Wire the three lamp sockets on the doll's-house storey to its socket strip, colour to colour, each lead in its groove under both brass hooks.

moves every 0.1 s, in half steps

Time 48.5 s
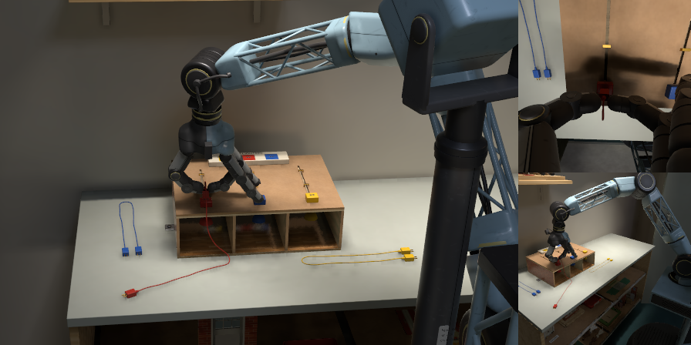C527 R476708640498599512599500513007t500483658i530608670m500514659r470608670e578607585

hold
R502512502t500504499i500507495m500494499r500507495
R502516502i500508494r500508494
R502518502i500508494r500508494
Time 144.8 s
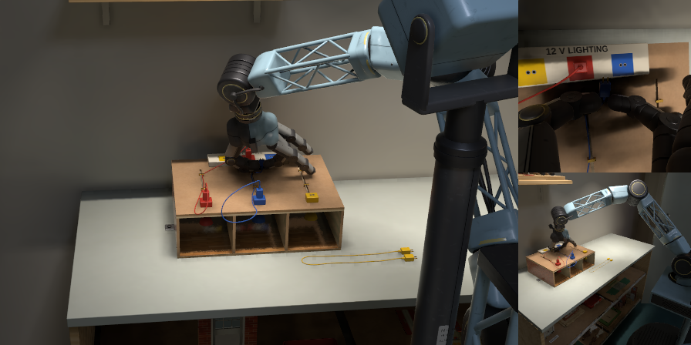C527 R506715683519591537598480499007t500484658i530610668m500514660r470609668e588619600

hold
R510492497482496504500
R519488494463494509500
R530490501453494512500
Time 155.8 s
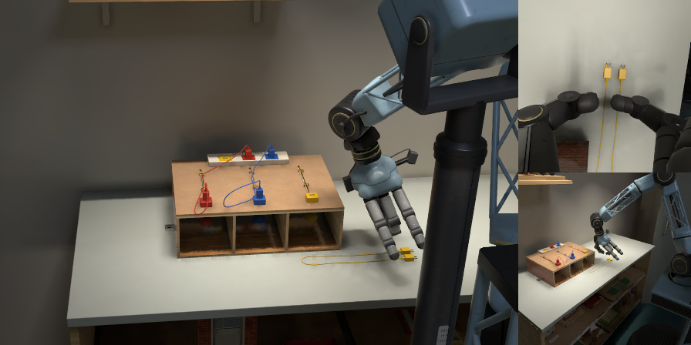C527 R576732641536593496515490402014t500481658i530625656m500518660r470625657e610595571

R509570487488508495500
R503532494
hold
hold
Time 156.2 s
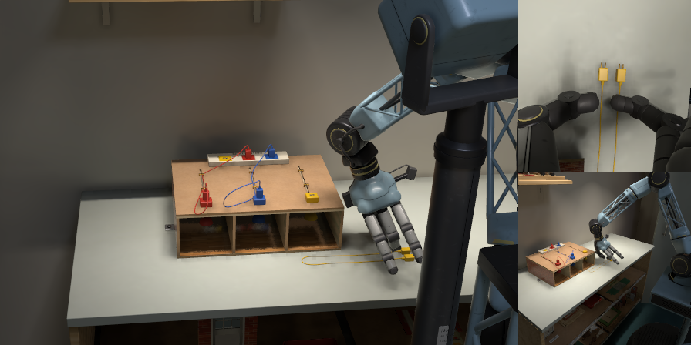C527 R577738639537592492513486402014t500481658i530625656m500518660r470625657e609600579

R510514503
R518528504500502502500
R522526502
R520512502
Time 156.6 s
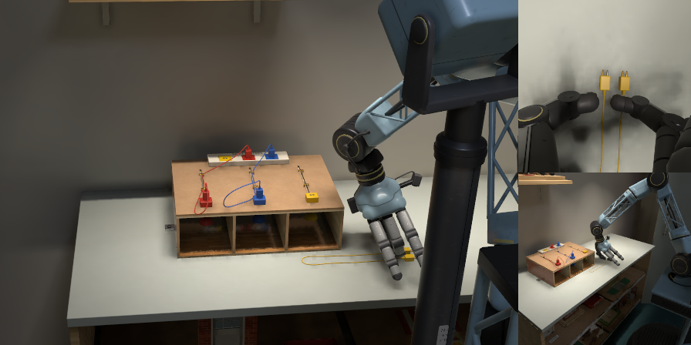C527 R580742640537593491512486402014t500481658i530625656m500518660r470625657e611601581

R518502502
R518500504
R512500503
hold
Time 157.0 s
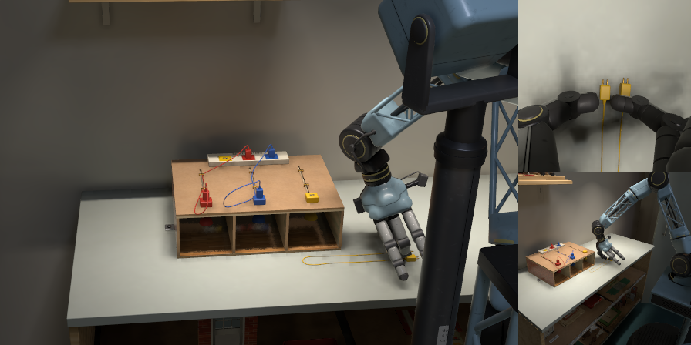C527 R583742641537593491512486402014t500481658i530625656m500518660r470625657e612601580

hold
Rt500503500m500497500
Rt500505500m500495500
Rm500495500
Rt500504500m500498500
Rt500500498i500498502m500497498r500499501
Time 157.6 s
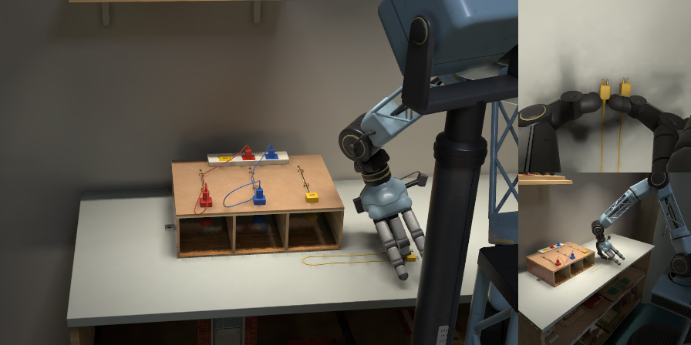C527 R583742641537593491512486402008t500484659i530625656m500515661r470625657e612601580

Rt500501498i500493506m500496497r500493506
R502498498i500493506
R502494500t500502499i500492506m500496499r500492506
R500488500i500492506r500492506
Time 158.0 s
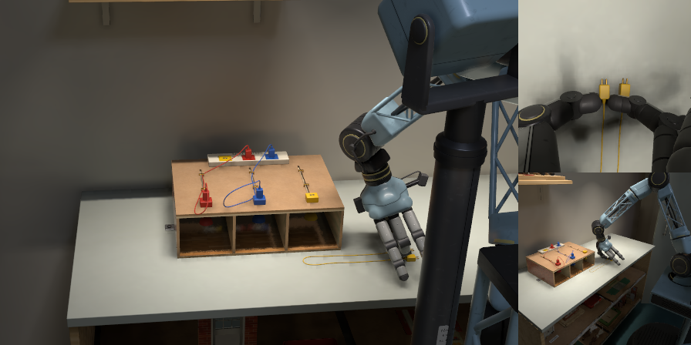C527 R583742640537593491512486402007t500484658i530618662m500514660r470618663e612600580

R498484500i500492506r500492506
R500486500i500492505m500496498r500492505
R500492500
Rt500503499i500495503r500495503
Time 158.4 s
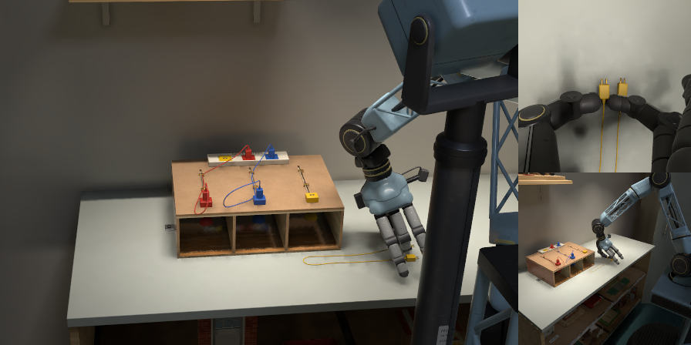C527 R583739640537593491512486402007t500484658i530609669m500514660r470609669e612599578

hold
hold
R492466497500496500500
R482430494500490500500
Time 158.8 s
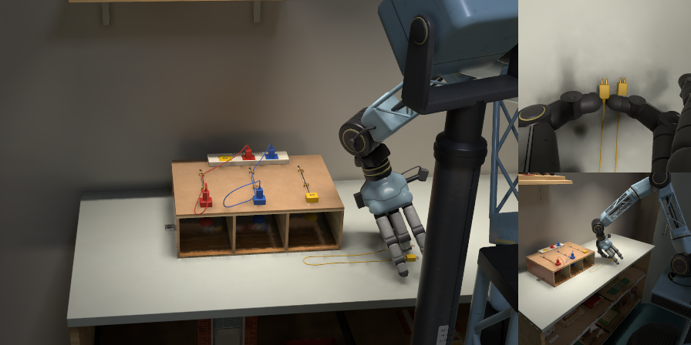C527 R583738640537593491513486402007t500484658i530606671m500514660r470606671e612598577

R465402489500478500500
R449398483500468500500
R430404479500452498500
R414414474500440498500
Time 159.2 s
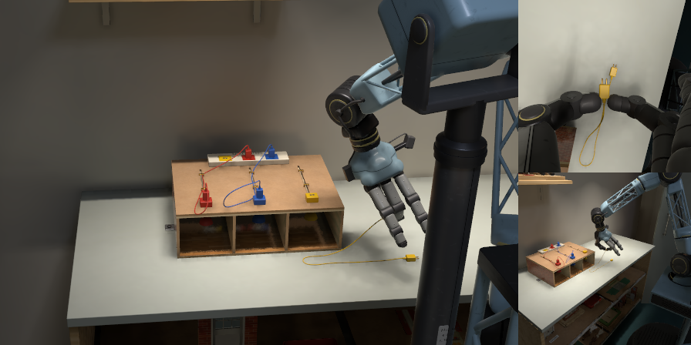C527 R575720638537593498530486405007t500484658i530606671m500514660r470605671e608590562

R400432471500432500500
R395446468500428500500
R389466464500424500500
R385484461500422500500e486488473
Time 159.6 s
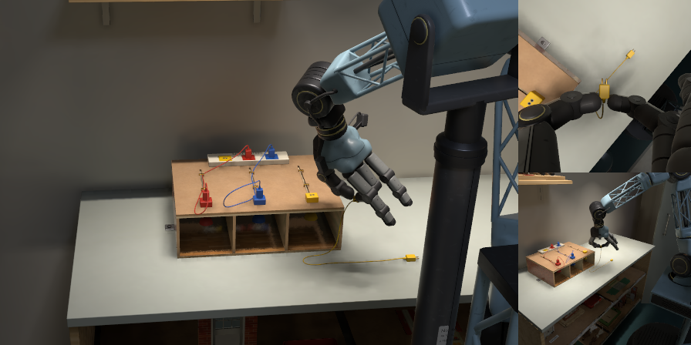C527 R551706631533592519576486436007t500484658i530606671m500514660r470605671e603585551

R388502455500422500500
R390514454500424502500
R394534448500426502500
R403550447500428502500
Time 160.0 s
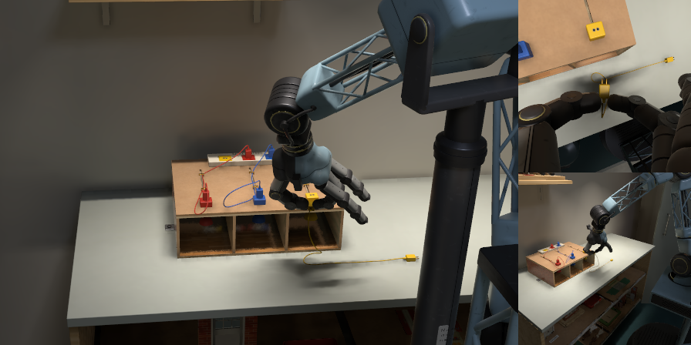C527 R528708622519592534598485485007t500484658i530606671m500514660r470605671e601584550

R415568444500434502500
R425580441500438502500
R433588442500442502500
R439590444500448502500
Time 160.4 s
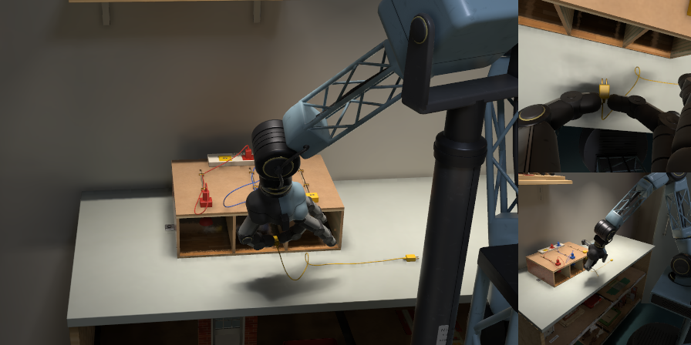C527 R512723610503592539594485530007t500484658i530606671m500514660r470605671e597588558

R454590456498462500500
R471584469498476500500
R487564487500488500500
R496542496
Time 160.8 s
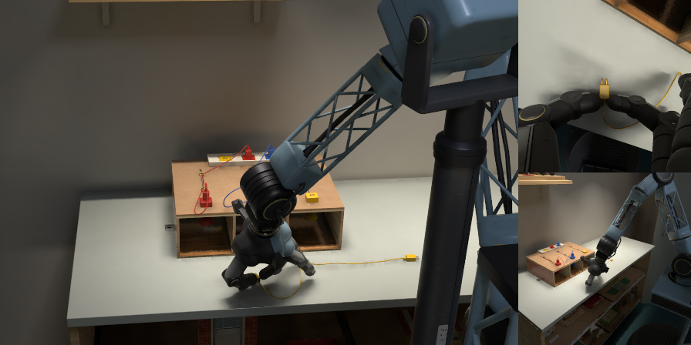C527 R504740604496592538586484548007t500484658i530606671m500514660r470605671e589594570

R500520498
hold
hold
hold
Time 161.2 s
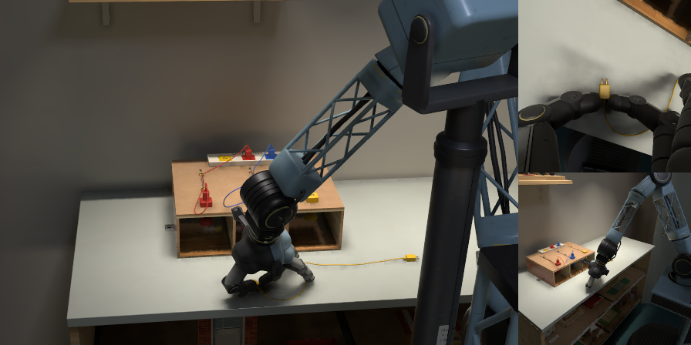C527 R504742603495592538586484549007t500484658i530606671m500514660r470605671e588595572

Rt500502499m500496498
Rt500501500m500499500
Rt500499500m500501500
hold
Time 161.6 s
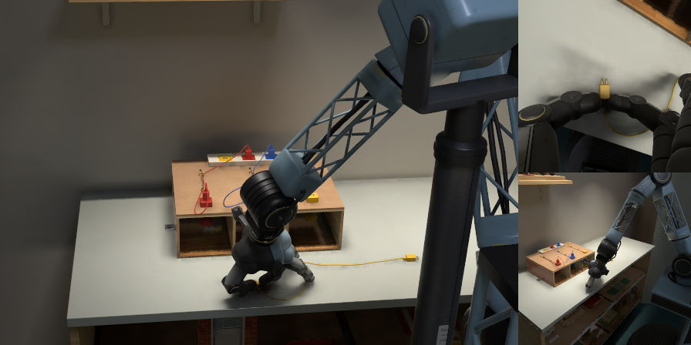C527 R504742603495592538586484549007t500484658i530606671m500514661r470605671e588595571

Rt500498500m500501500
Rt500497500i500506496m500503500r500506496
Rt500497500i500512492r500512492
Ri500514490r500514490
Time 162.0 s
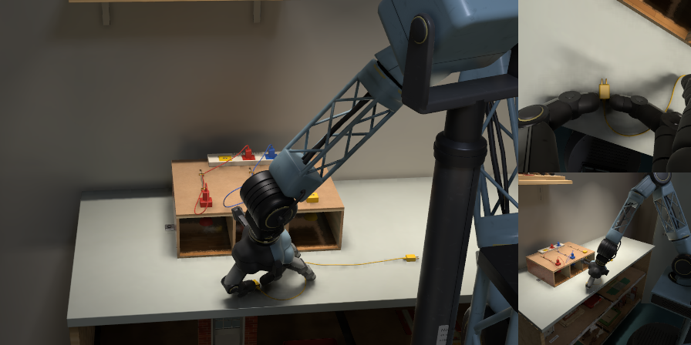C527 R504742603495592538586484548012t500481658i530611667m500517660r470611667e588595572

R500496500i500512491r500512491
R503476494i500508494r500508494
R509456491498502500500i500505496r500505496
R532450497496520504500
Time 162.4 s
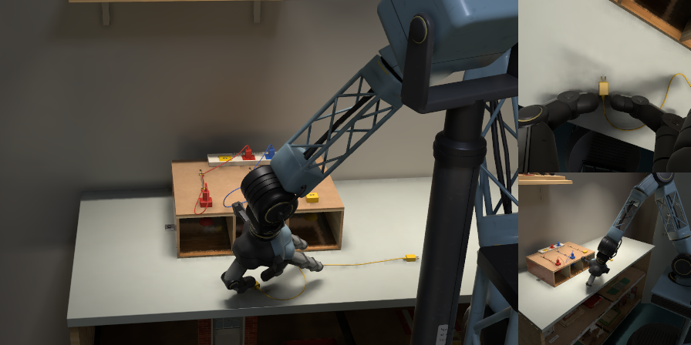C527 R505738602495592538586484548014t500480658i530624658m500517660r470624658e590593568

R555458509491542507500
R579464519489560509500r500502498
R592466525487572507500
R602472530489578505500
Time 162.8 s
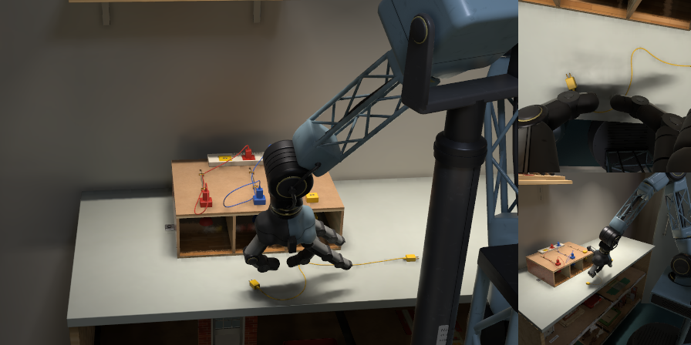C527 R520730605503595532599492513014t500480658i530625657m500517660r470623659e599587556

R603482534492578503500
R607488536494578501500
R609492538494578499500
R605494538496576500500
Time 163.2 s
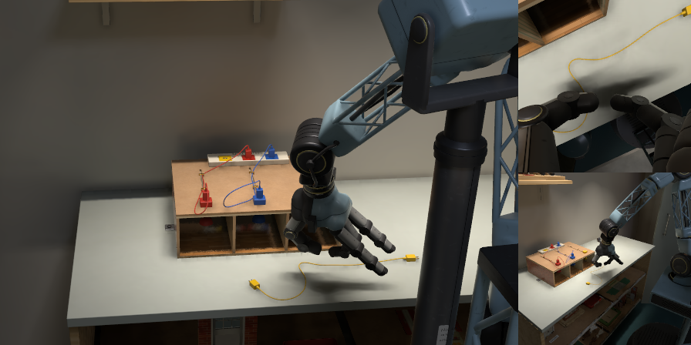C527 R541727612516596522591494459014t500480658i530625657m500517660r470623659e603584549

R597498539498572498500
R596502545498572496500
R598510551501574494500
R599518561503576490500
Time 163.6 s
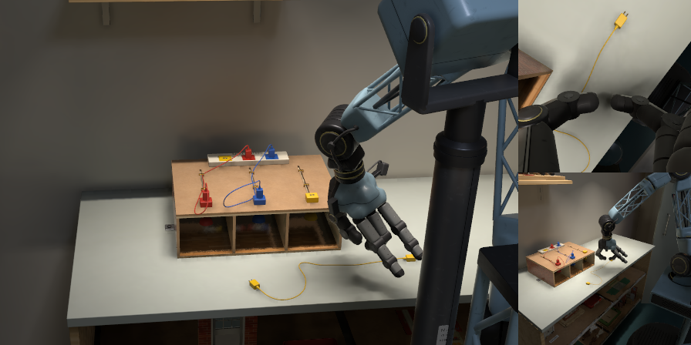C527 R562727621526596509558492419014t500480658i530625657m500517660r470623659e607585553

R598528565503574486500
R585542558503562484500
R567556540499542484500
R538544522499522488500
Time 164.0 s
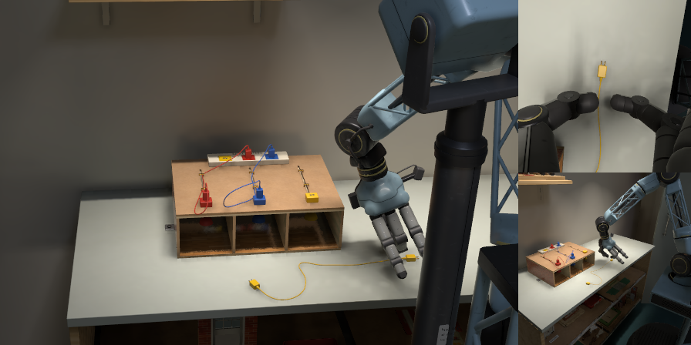C527 R579735632536593497517490402014t500480658i530625657m500517660r470623659e609593568

R515522509
hold
hold
hold
